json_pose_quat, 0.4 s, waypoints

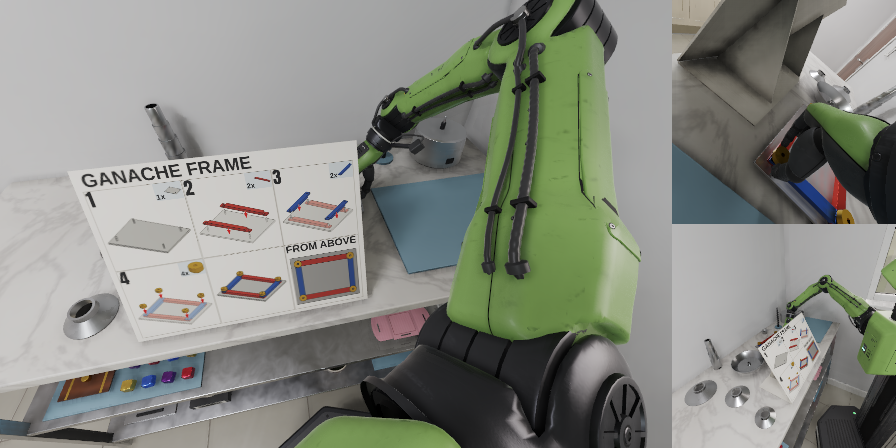R 477 -392 41, 0 0 -100, 31 95 0, 19, tips 14 24 125, 15 71 126, 7 44 71, -10 42 64. Base. Head -38 48. Camera 112 -49 492, 53 -41 -74, -62 -79 0
{"arm": {"position": [0.477, -0.392, 0.041], "rotation": [0.002, -0.159, -0.987, 0.000], "gripper": 0.019, "thumb": [0.014, 0.024, 0.125], "index": [0.015, 0.071, 0.126], "middle": [0.007, 0.044, 0.071], "ring": [-0.010, 0.042, 0.064]}, "base": [0.000, 0.000, 0.000], "head": [-0.663, 0.839]}

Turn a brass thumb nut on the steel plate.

{"arm": {"position": [0.478, -0.392, 0.041], "gripper": 0.005, "thumb": [-0.001, 0.034, 0.125], "index": [0.031, 0.061, 0.125], "middle": [0.007, 0.044, 0.070]}}
